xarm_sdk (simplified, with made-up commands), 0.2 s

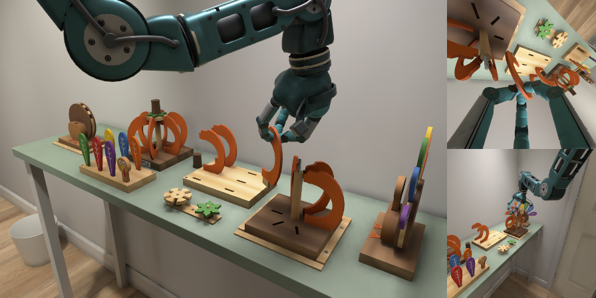R 507 -126 176, 20 53 -83, -10 85 52, 0, tips 0 -6 151, 11 6 152, -5 3 151. Base. Camera 18 -446 381, 68 63 -37, 68 -73 -1
arm.set_servo_cartesian([507.0, -125.8, 176.3, 147.9, 12.8, 178.6])
arm.set_gripper_position(1)
arm.move_thumb(0.0, -6.2, 151.4)
arm.move_index(10.8, 6.3, 151.9)
arm.move_middle(-5.5, 3.1, 151.2)
base.move(0.0, 0.0, 0.0)

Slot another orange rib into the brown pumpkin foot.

arm.set_servo_cartesian([471.7, -168.6, 176.3, 147.5, 12.1, 169.6])
arm.set_gripper_position(126)
arm.move_thumb(0.0, 14.7, 137.9)
arm.move_index(-17.3, -10.2, 130.3)
arm.move_middle(20.0, -11.5, 129.8)
base.move(-0.1, 0.0, 0.0)
